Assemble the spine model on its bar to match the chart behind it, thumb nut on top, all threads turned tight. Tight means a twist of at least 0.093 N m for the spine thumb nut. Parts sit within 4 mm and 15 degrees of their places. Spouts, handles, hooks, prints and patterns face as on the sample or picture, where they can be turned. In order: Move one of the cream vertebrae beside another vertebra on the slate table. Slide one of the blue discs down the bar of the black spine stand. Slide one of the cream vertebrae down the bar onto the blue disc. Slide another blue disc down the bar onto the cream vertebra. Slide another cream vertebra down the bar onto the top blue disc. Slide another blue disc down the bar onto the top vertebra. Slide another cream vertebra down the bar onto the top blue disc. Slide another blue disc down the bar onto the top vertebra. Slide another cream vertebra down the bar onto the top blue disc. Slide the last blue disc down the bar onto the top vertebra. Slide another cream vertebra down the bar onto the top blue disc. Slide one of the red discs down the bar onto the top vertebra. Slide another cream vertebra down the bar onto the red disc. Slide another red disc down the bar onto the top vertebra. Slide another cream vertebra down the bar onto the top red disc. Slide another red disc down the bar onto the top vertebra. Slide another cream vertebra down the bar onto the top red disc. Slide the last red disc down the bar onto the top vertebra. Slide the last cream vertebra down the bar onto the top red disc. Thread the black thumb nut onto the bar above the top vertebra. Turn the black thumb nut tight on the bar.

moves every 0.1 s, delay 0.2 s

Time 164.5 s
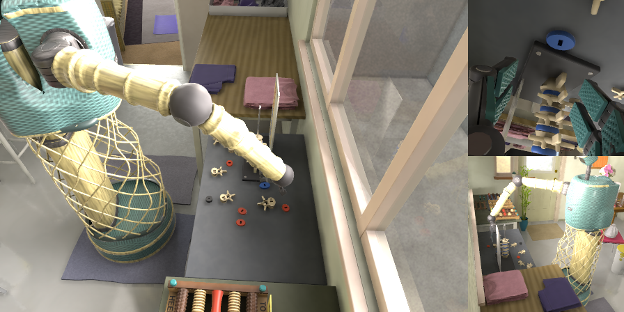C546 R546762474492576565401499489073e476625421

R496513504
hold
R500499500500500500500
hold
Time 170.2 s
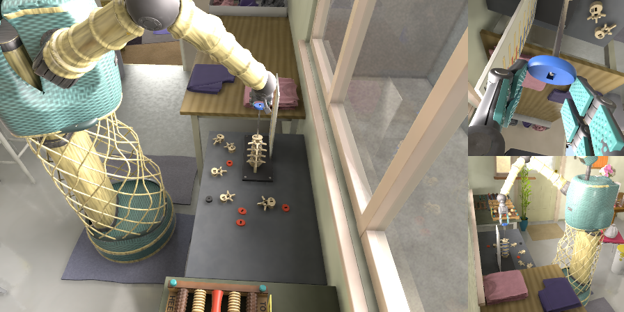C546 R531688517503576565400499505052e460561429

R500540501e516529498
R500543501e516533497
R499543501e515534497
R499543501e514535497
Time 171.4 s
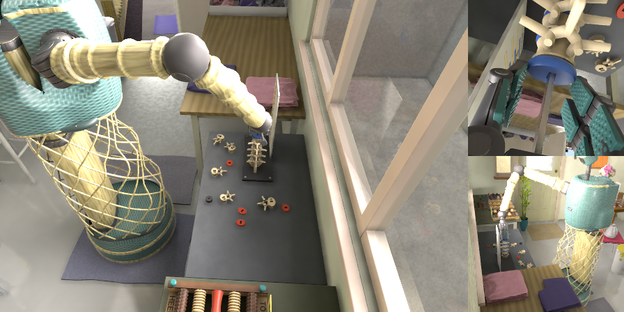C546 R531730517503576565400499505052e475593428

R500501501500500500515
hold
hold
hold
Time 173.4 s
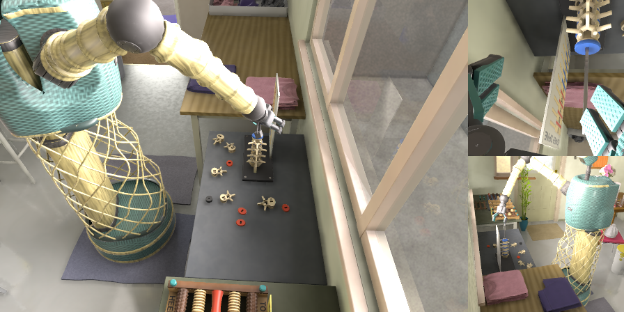C546 R539698491533576556415499552098e452565413

R511491482500519500500
R512493483500519500500
R510496482500519500500
R509496481499519499500
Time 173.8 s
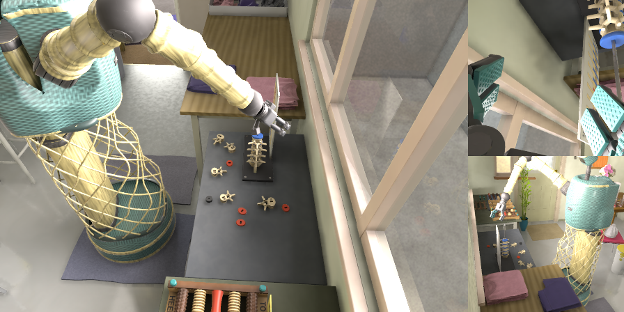C546 R545692483549576542436499576098e449560413

R508498480499519499500e499499500
R508501480500519500500e501502499
R507504479500519500500e502504499
R506505479499519500500e503505500
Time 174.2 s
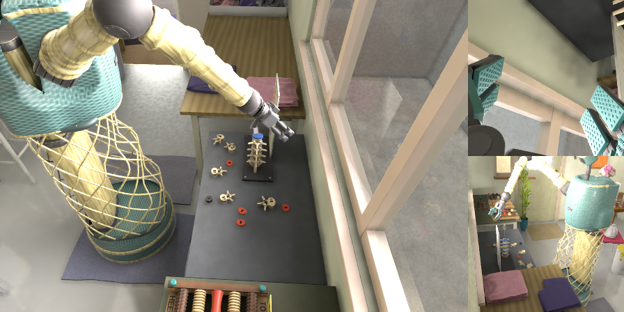C546 R549691476558576529456499590098e448558413

R505507480499519500500e505506500
R504508481500519500500e507507501
R503510482500519500500
R502512482500519500500
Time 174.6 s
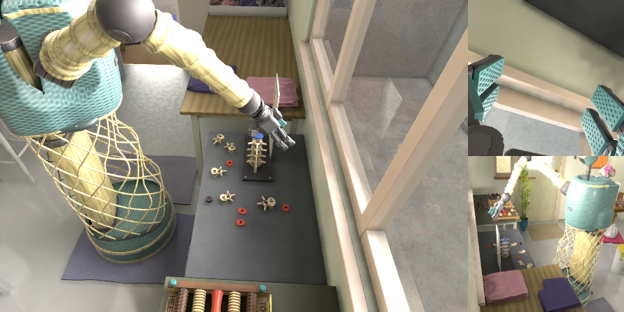C546 R552693467564576511484499599098e449560413

R501512482500519499500
R499514483499519499500
R499514485499519500500
R498516486500519500500e513512509
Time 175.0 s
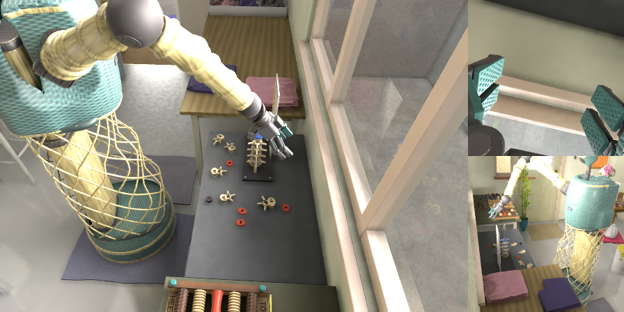C546 R553698458564576493512499599098e453564414

R498516488500519500500e513513508
R497518488500519500500
R497518489500519500500
R496519490499519500500
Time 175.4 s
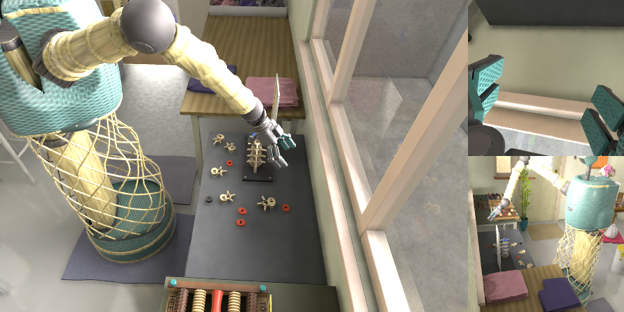C546 R553705451560576475540499592098e459569418

R496518493499519500500
R496519494500519500500
R496520495500519500500
R495521496500518500500
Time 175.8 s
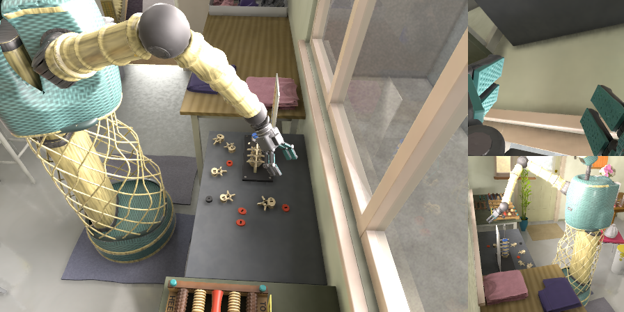C546 R551714446548576457567499574098e466575424

R495521498500518500500
R495521498500519500500
R496520500500519500500
R496520502500519500500
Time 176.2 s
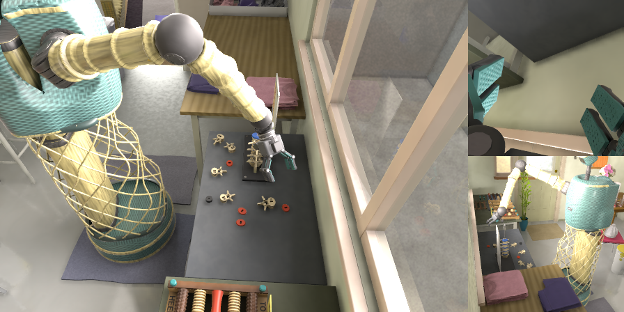C546 R550722444536577447583499555098e472583431

R496521503500519500500
R496521504500519500500
R496521504500518500500
R497520505500518500500
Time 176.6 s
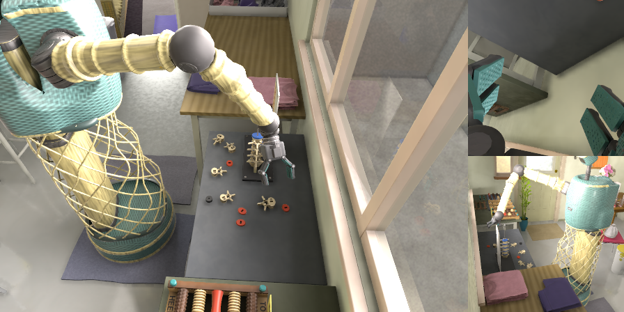C546 R548732444517577438597499526098e478593437

R498520506500519500500
R498520507500519500500
R498520507500518500500
R498520508500518500500
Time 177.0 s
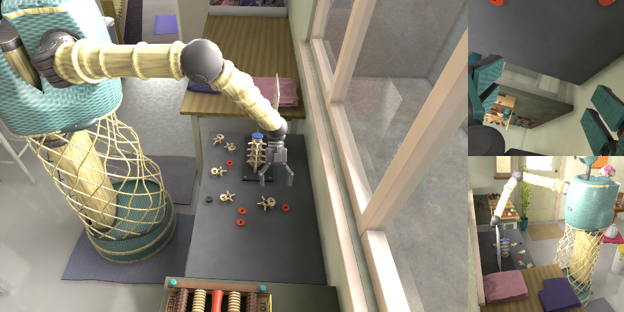C546 R547741446499577436600500497098e483604442

R498520509500519500500
R499520509501519500500
R500519509501519499500
R499519509500519499500
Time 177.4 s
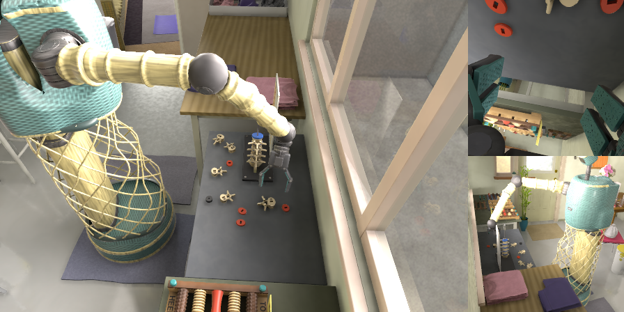C546 R546750449480576439595500469098e486617447

R500519511500518500500
R501521513500518500500
R502524514500517500500
R503529516500516500500
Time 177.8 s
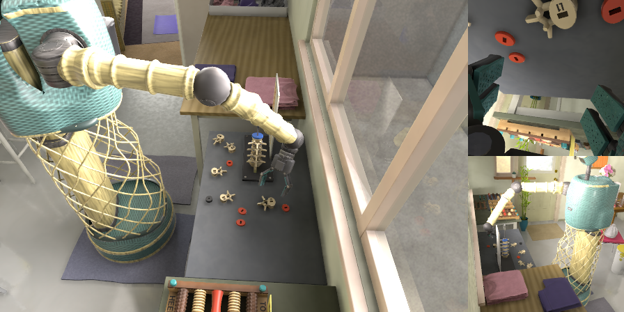C546 R546759453464577447583500444098e487631452

R504529517500512499500
R505526515500506499500
R504517510
R501507505
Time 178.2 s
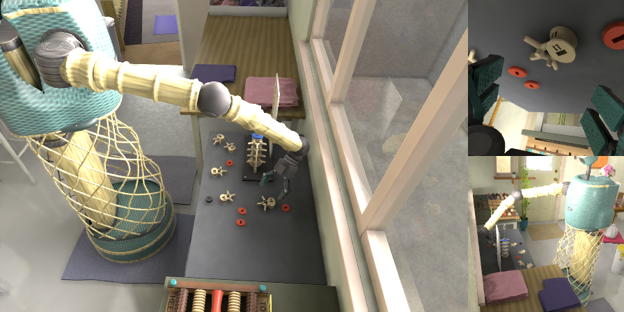C546 R547769459453577456568500427098e487648459

hold
hold
hold
R495508496
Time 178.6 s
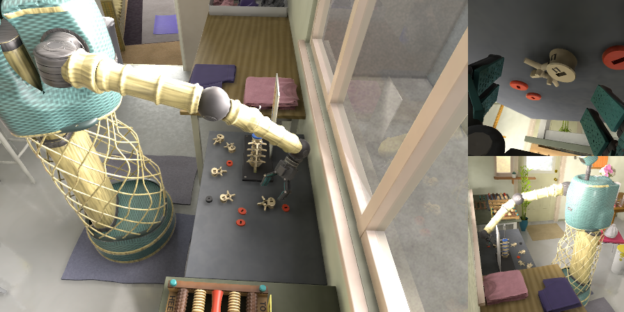C546 R549775463452577458566500425098e487654463

R490516491
R487519489
R489517490
R490515493
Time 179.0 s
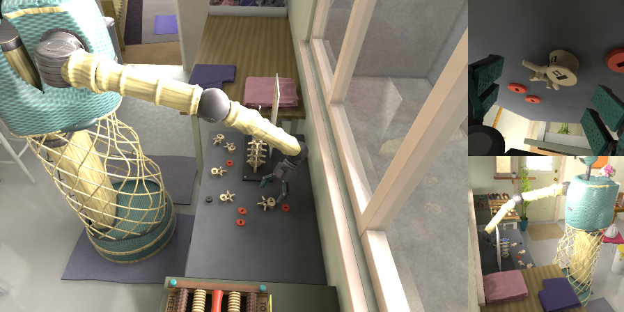C546 R547778461452577458566500425098e486656462

R492511495
R496505497
hold
hold
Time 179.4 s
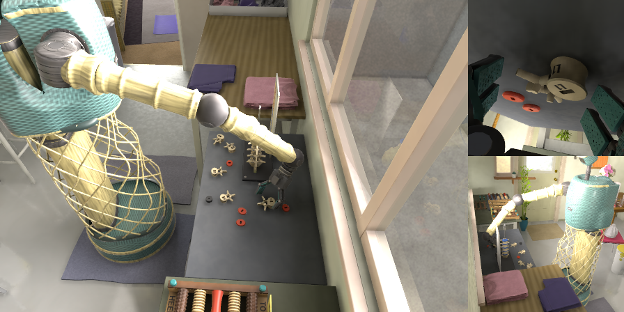C546 R542785457452577458566500425098e485659460

R500499500500500500470
R499500500
hold
hold
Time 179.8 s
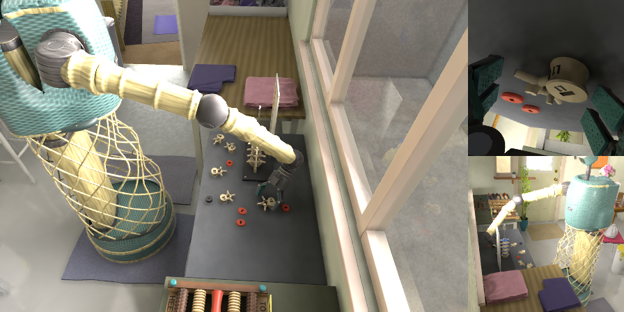C546 R542785457452577458566500425095e485659459

R500500500
hold
R500500500500500500494
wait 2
R499488500
R499474501500499500500
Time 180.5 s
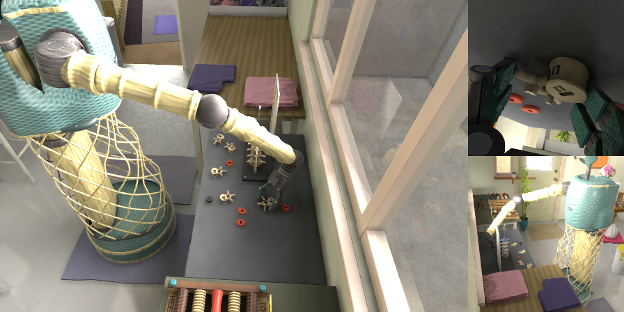C546 R542785457452577458566500425073e485659459

R499459501500495500500
R496451502500490500500
R495448503500486500500
R494449504500484501500e501442490
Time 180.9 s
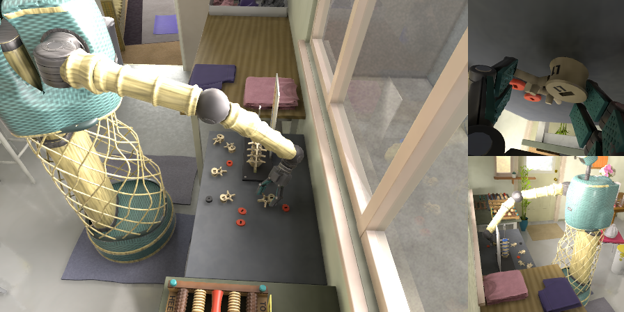C546 R542779457453577457567500426073e486648455

R494449504499482501500e499445493
R493449506499482501500e496446493
R491450508499482501500
R491450509500482501500
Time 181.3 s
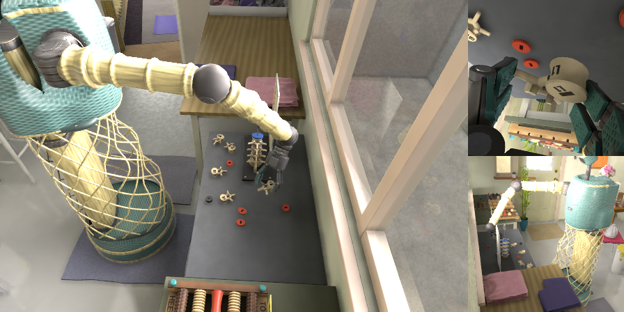C546 R540754458466577447584500446073e487623449

R490451511500482501500
R490451513500482501500
R490453515499482501500
R490453516499482500500
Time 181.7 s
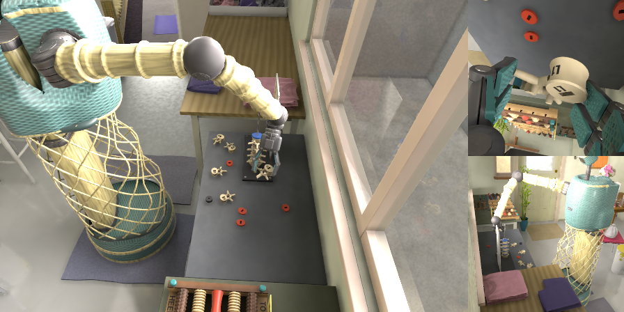C546 R535733462482577439596500471073e483601445

R490454519499482500500
R490455521500482501500
R490457524500482501500
R492458526500482500500
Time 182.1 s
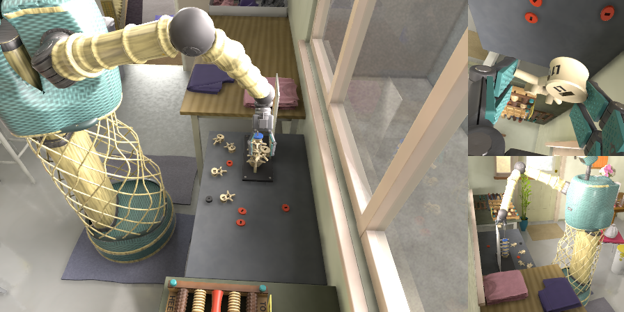C546 R531713469499577436600499498073e477582444

R494460530499482500500
R496462533499483500500
R499466538500483500500
R502470541500482500500
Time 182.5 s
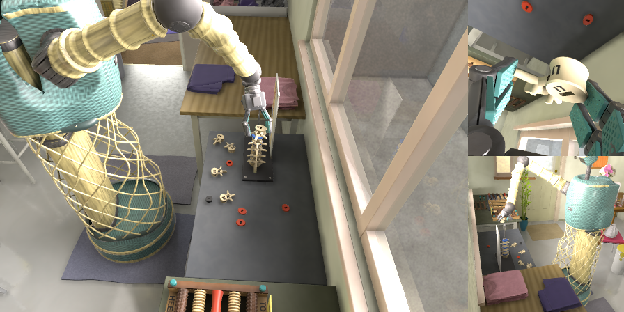C546 R528695480517577438596500526073e470566445

R505477543500484500500
R507484543500488500500
R507491536501493500500
R505496527501496500500
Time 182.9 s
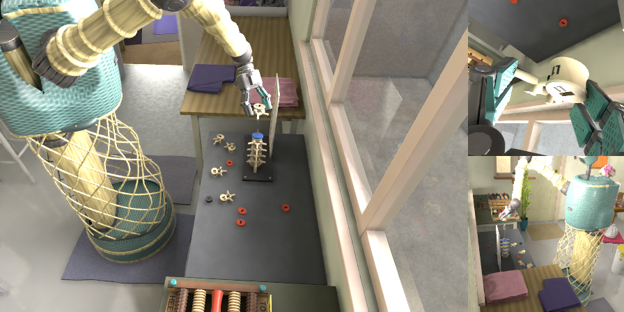C546 R528682497532577444587500550073e467557451

R503499514
R501500504500500500500
hold
hold
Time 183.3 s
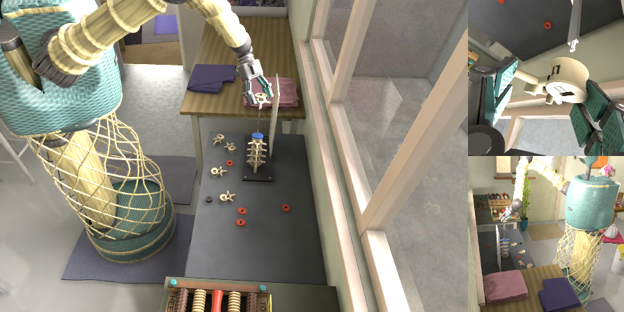C546 R530680509536577447583500556073e468557459

hold
hold
R499508501499499500500
R499517501
R500518501499499500500
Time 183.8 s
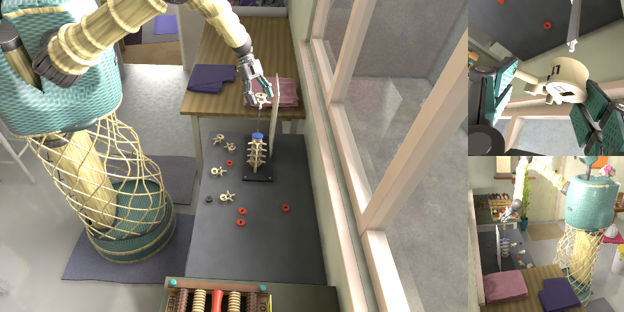C546 R530680509536577447583500556073e468557459

R501514501
R499512500e506510500
R499512500
R500516500
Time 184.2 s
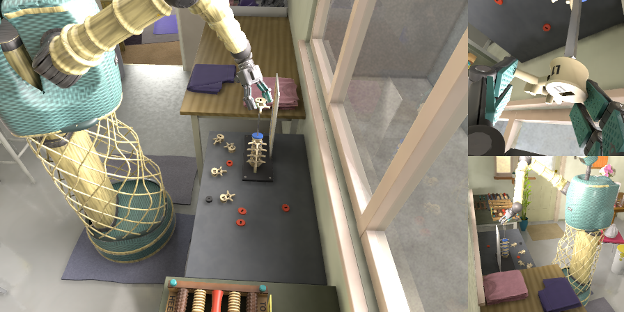C546 R531687509536576447582501557073e471561462

R500520501
R500529501
R500536500
R499541500
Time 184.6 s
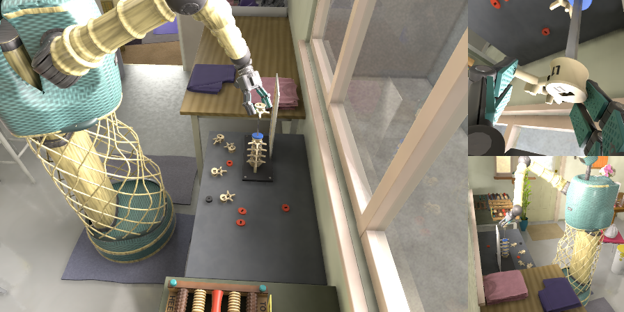C546 R530694509536576447582501557073e474565463

R500542500
R500542501
R500540501
R499534500
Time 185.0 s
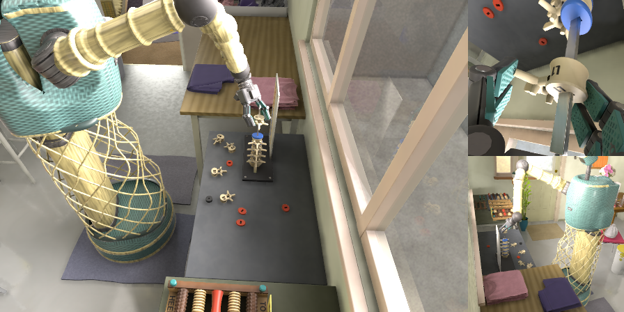C546 R530711509536576446582501557073e480576468

R499526500
R499518500
R499510501
R499504501
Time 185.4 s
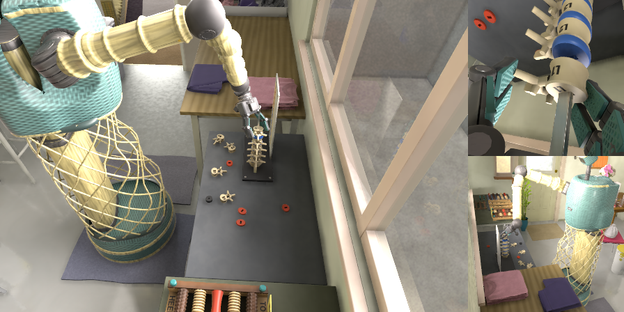C546 R530726509536576446582501557073e484587472

R500501501
hold
hold
R500501500500500501518
hold
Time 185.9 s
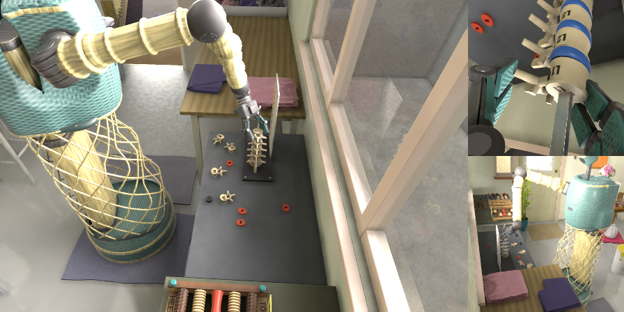C546 R530729509536576446582501557073e485589473

R500501500500500500500
hold
R497493505
R492483512
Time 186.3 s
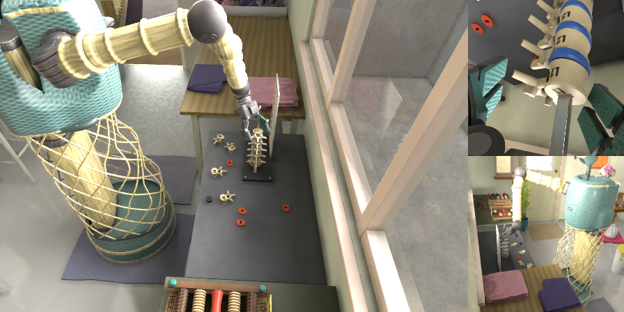C546 R530729509536576446582501557092e485589473

R488475518
R485471521
R484473519e494483504
R480482515
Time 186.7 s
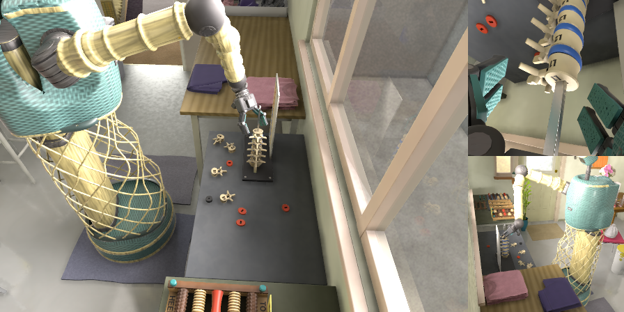C546 R528723513536576447582501557092e483584474

R475493508500500500462
R468503502
R464511494500499500500
R463519484500498500500
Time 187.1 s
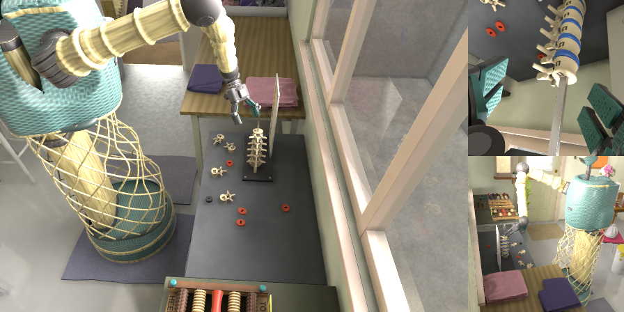C546 R519715519536576447582501557091e481578476

R467525474500496501500
R475529466500495501500
R483530462500495500500
R489530459500495500500e504519475
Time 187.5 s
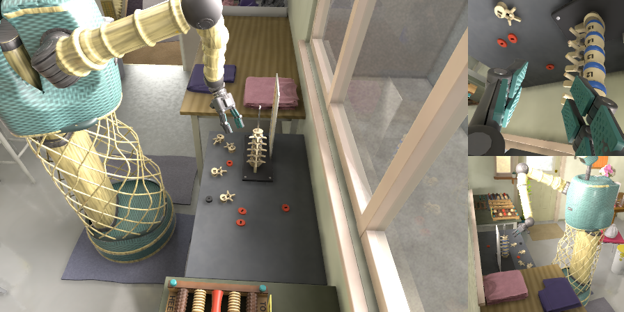C546 R504723513538576448580501560054e482580475

R495530458500494500500
R499530457500494500500
R504530458501495500500
R507530459500495500500
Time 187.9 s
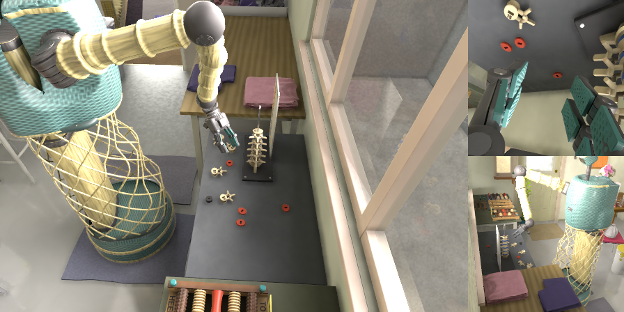C546 R499736496542576452575501566054e483588465

R509530460500494500500e500521472
R510531461500494500500e500522472
R511532460500494500500e499523473
R512533461500494500500
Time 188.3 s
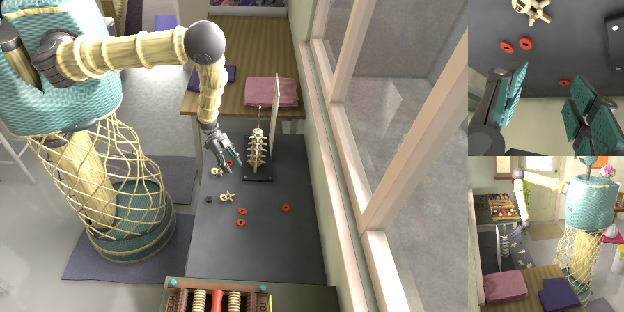C546 R501749478546577456569500572054e484596454

R510533464501495500500
R508532466501496500500
R506528471500497500500
R503522478
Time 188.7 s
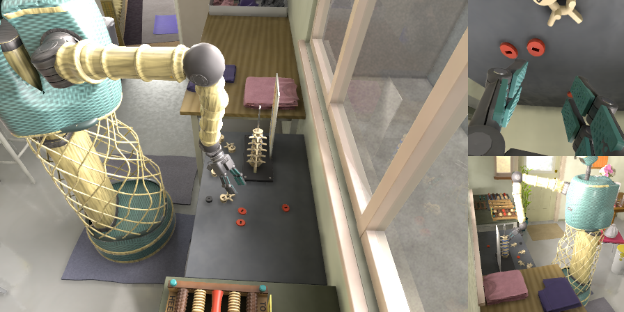C546 R507765459550577461562500578054e484607443

R501513487
R500505495
hold
hold
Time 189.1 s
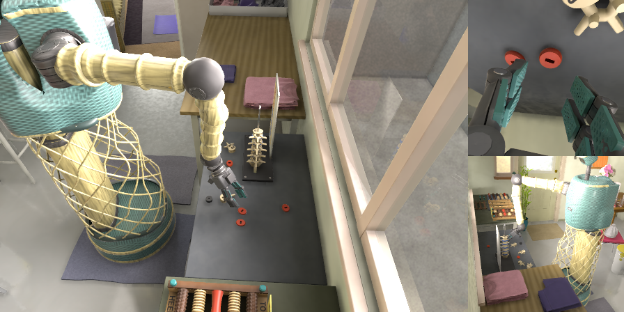C546 R508774451551577461561500579054e483614439

hold
R505508496
R510516492
R512519491
R513517492e500515497
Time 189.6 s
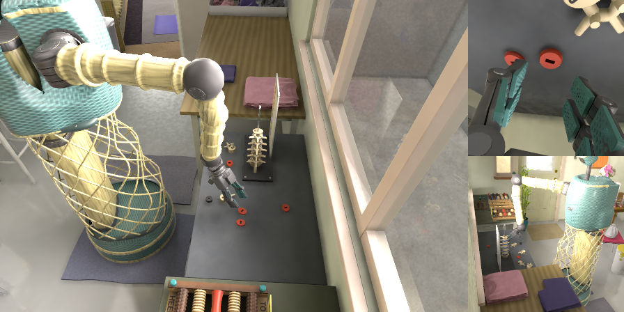C546 R509775450551577461561500579054e483616438

R510514493
R507510494500500500474
R503506497
hold
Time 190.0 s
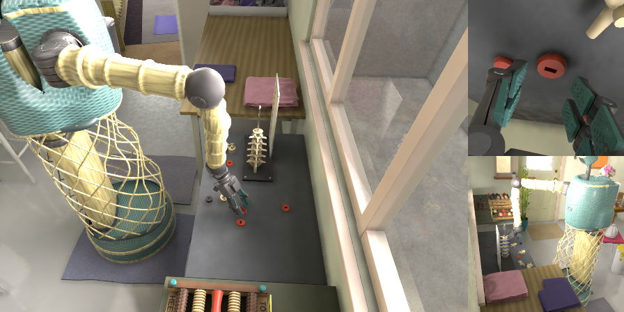C546 R514783446550577461561500579054e483622438

R500500501
hold
hold
R501487502
R501472504
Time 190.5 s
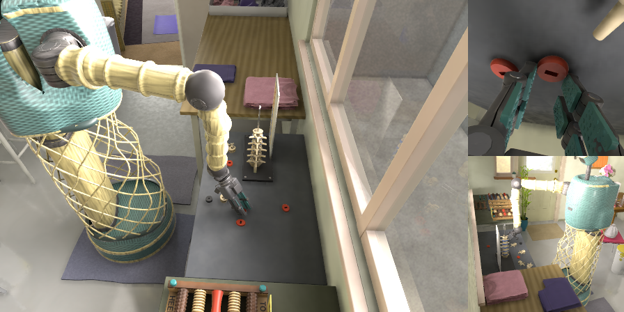C546 R515784446550577461561500579032e484624438

R503458509500499500500
R505451514500497500500
R507448519500495500500e493453502
R508448521500493500500e491453503
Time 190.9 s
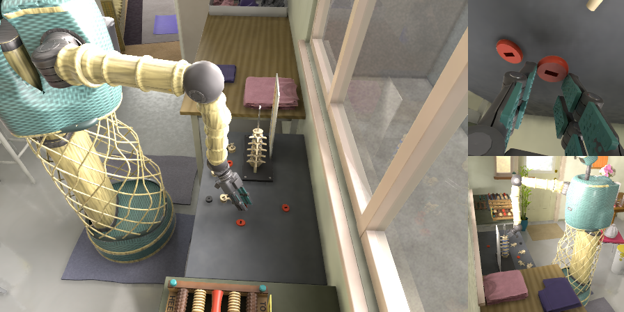C546 R516774447551577462560500580032e483614438

R508449523499492500500e491453507
R509449524499492500500
R509449525500492500500
R508450526500491500500
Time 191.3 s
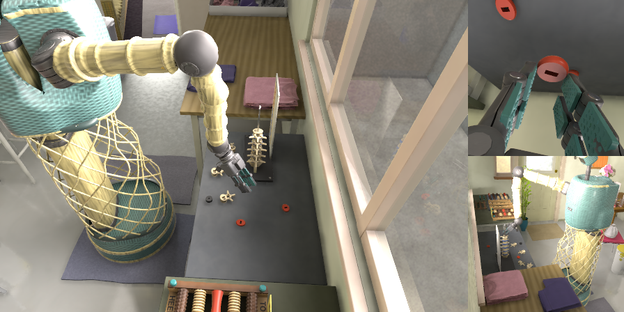C546 R519752456554577467552500586032e479593439

R508450525500491500500
R508450525500491500500e481455511
R508450526500492500500e480456513
R508450527500492500500e479457516
